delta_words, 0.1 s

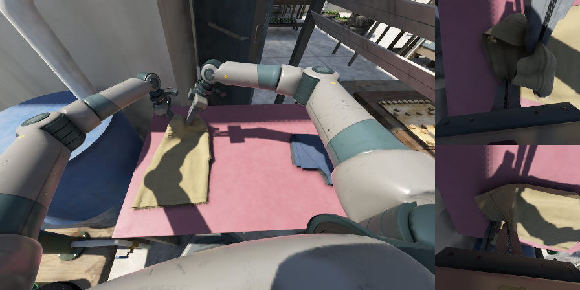R -140 480 518, -47 88 -5, 11 0 -99, 5. L -223 559 567, 21 98 3, 11 1 -99, 5. Base. Head -12 52. Camera 576, 0 79 61, 100 0 0

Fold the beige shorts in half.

R right 0 close 5 L down 3 near 3 tipnear 1 close 5 B500500500
